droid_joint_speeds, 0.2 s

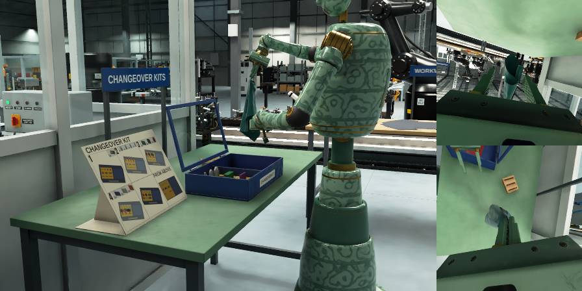R joints 83 63 -69 97 126 -92 131, 505 -301 454, 29 39 -87, 88 24 40, 2. L joints 24 19 -55 89 86 -35 -44, 406 -77 187, 25 -89 -38, 96 27 0, 60. Torso joints 518. Base. Camera -100 2101 504, 31 -93 -17, -95 -32 -1

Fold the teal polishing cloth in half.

[0.00, 0.00, 0.00, 0.00, 0.00, 0.00, 0.00, 1.00, 0.00, 0.00, 0.00, 0.00, 0.00, 0.00, 0.00, 0.46, 0.000, 0.000, 0.000, 0.00]
